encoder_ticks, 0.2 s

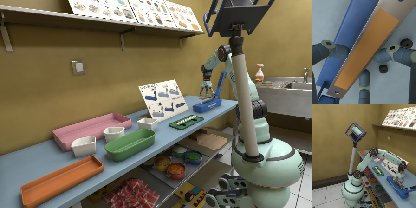R joints 37 14 91 8 66 -36, 394 -282 99, 0 0 -100, 100 -6 0, 36, tips 0 -31 133, 19 12 132, -21 13 131. Torso joints 146. Base. Camera -306 971 435, 71 -66 -25, -69 -72 -7
2467,2211,3082,2137,2797,1636,36,0,-31,133,19,12,132,-21,13,131,146,0,0,2048

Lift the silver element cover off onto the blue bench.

2456,2239,2997,2132,2852,1656,22,0,-27,131,16,9,130,-20,11,130,146,0,0,2048
